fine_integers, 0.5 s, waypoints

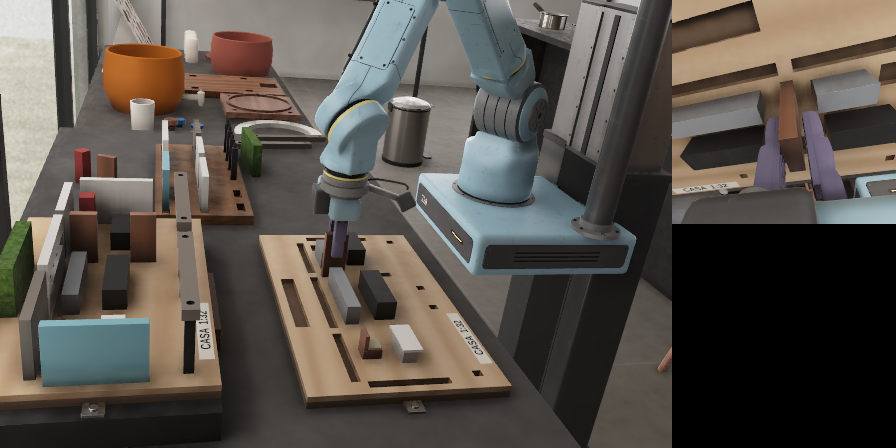R 463 319 66, 0 0 -100, 0 -100 0, 15. Base. Camera 719 1223 508, -24 -89 -40, -97 22 11
46347,31876,6635,31413,-20,44,1469,0,0,0

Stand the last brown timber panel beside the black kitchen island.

46379,32019,8934,31418,-15,49,2230,0,9,0
